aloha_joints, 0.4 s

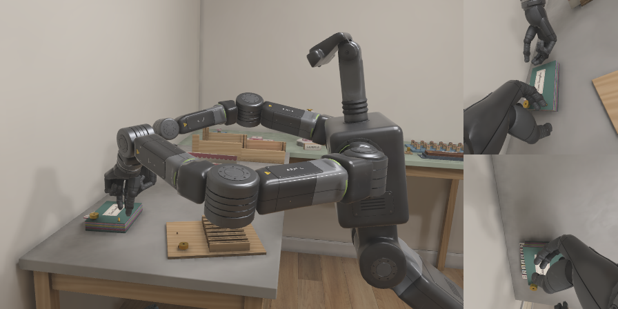R joints 113 13 -113 59 -58 45 -19, 722 23 82, 55 78 -31, -18 -25 -95, 13, tips 15 33 124, 23 61 125, 6 61 125, -10 40 66, -21 39 60. L joints 99 42 -78 80 91 -64 -18, 637 182 82, 7 7 -100, -61 80 1, 32, tips 15 -23 125, 23 -70 125, 6 -71 125, -10 -42 63, -21 -39 57. Torso joints 166. Base. Camera 212 1142 477, 15 -96 -23, -99 -17 4
[1.723, 0.730, -1.360, 1.398, 1.597, -1.111, -0.306, 0.33, 0.015, -0.023, 0.125, 0.023, -0.070, 0.125, 0.006, -0.071, 0.125, -0.010, -0.042, 0.063, -0.021, -0.039, 0.057, 1.971, 0.224, -1.981, 1.024, -1.012, 0.784, -0.328, 0.14, 0.015, 0.033, 0.124, 0.023, 0.061, 0.125, 0.006, 0.061, 0.125, -0.010, 0.040, 0.066, -0.021, 0.039, 0.060, 0.166, 0.000, 0.000, 0.000]

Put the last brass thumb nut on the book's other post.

[1.647, 1.014, -1.280, 1.724, 1.850, -1.205, -0.581, 0.34, 0.015, -0.022, 0.125, 0.023, -0.070, 0.125, 0.006, -0.071, 0.125, -0.010, -0.041, 0.065, -0.021, -0.039, 0.059, 1.969, 0.223, -1.980, 1.021, -1.011, 0.784, -0.329, 0.14, 0.015, 0.032, 0.124, 0.023, 0.061, 0.125, 0.006, 0.061, 0.125, -0.010, 0.040, 0.065, -0.021, 0.039, 0.059, 0.166, 0.000, 0.000, 0.000]
